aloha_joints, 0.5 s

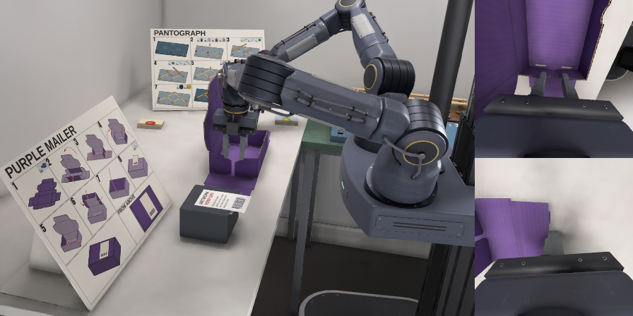R joints 69 50 55 103 -77 53 22, 437 -411 13, 14 -1 -99, 2 -100 1, 0. L joints 1 71 53 87 -70 73 -20, 463 -56 69, 0 -5 -100, -100 7 -1, 32. Torso joints 456. Base. Camera 332 1276 677, 8 -90 -42, -99 -11 4
[0.025, 1.233, 0.921, 1.520, -1.224, 1.265, -0.357, 0.29, 1.203, 0.864, 0.961, 1.804, -1.343, 0.918, 0.379, 0.00, 0.456, 0.000, 0.000, 0.000]

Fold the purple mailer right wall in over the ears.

[0.028, 1.248, 0.910, 1.519, -1.230, 1.256, -0.358, 0.30, 1.398, 0.824, 0.974, 2.036, -1.815, 0.532, 0.768, 0.00, 0.454, 0.000, 0.000, 0.001]
